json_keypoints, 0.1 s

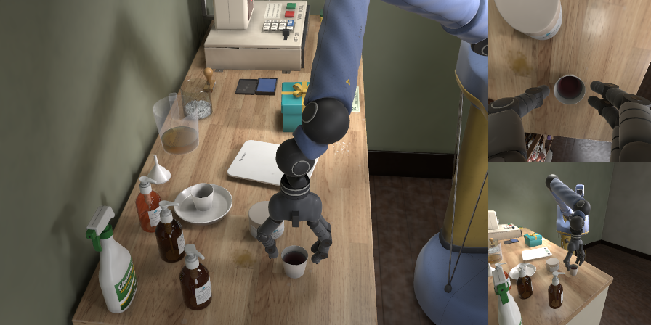R 703 -817 68, 0 0 -100, 0 100 0, 72, tips 0 -48 177, 15 47 178, -15 46 178. Camera 1553 -844 973, -79 -7 -61, -5 100 -5
{"arm": {"points": [703.4, -816.8, 188.1, 703.0, -862.6, 68.0, 703.0, -770.6, 68.2], "thumb": [0.0, -48.0, 177.0], "index": [15.2, 46.8, 178.4], "middle": [-15.2, 46.2, 178.2]}}

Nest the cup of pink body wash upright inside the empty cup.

{"arm": {"points": [702.8, -817.0, 176.8, 702.7, -861.1, 56.8, 702.7, -772.8, 56.8], "thumb": [0.0, -45.0, 177.0], "index": [15.2, 45.7, 178.3], "middle": [-15.2, 44.1, 178.1]}}
